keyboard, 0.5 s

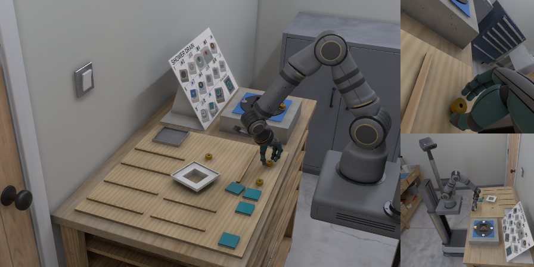R 248 914 1404, 0 100 0, 77 0 63, 33, tips 12 17 104, 18 62 105, 4 62 105. Base. Camera 947, 1 50 86, 100 -2 0

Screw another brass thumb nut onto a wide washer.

> f3 x7 thumb 0 4 0 index 0 -4 0 middle 0 -5 0
